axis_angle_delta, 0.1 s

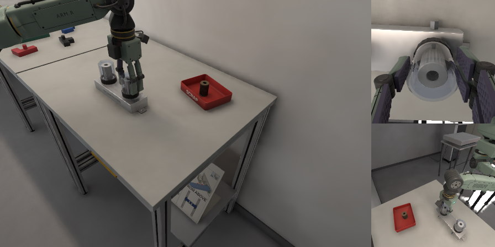R 682 323 932, 0 0 -100, 39 -92 0, 58. Base. Camera 534 -311 1326, 37 65 -66, 89 -46 5

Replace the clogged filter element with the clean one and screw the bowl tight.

position: 0.0 0.0 0.1; rotation: 0.00 0.00 1.00 28.3
base: 0.0 0.0 0.0
